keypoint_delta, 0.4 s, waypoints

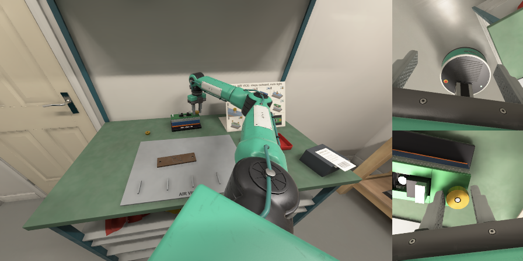R 6 411 780, 1 100 0, 83 0 55, 37. L -634 184 60, 0 100 0, 53 0 85, 110. Base. Head -58 36. Camera 510, 0 59 81, 100 0 0

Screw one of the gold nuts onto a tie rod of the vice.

R500500500530500522470500479 L500500500500500500500500500 B500500500
